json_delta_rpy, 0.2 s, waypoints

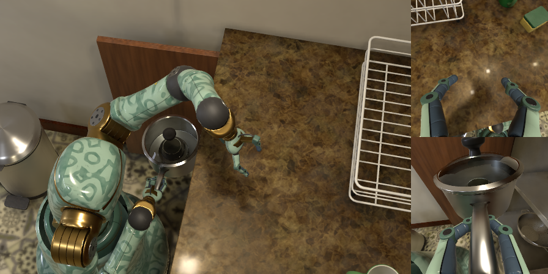R 222 138 609, 9 91 -40, 100 -9 2, 0, tips 0 -4 94, 0 1 95. L 487 47 1055, 55 -15 -82, -26 -97 1, 56, tips 0 34 96, 0 -33 97. Camera 503 -511 2308, -9 43 -90, 98 20 -1

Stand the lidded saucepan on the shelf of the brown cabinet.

{"right": {"position": {"x": -0.7, "y": -0.2, "z": 2.3}, "rotation": {"roll": 1.8, "pitch": -0.2, "yaw": 0.0}, "thumb": {"thumb_x": 0.0, "thumb_y": 23.2, "thumb_z": -18.2}, "index": {"index_x": 0.0, "index_y": -32.4, "index_z": -46.4}}, "left": {"position": {"x": -0.4, "y": 0.0, "z": -0.1}, "grip": 0.68, "thumb": {"thumb_x": 0.0, "thumb_y": 0.7, "thumb_z": -0.1}, "index": {"index_x": 0.0, "index_y": -0.1, "index_z": 0.0}}}
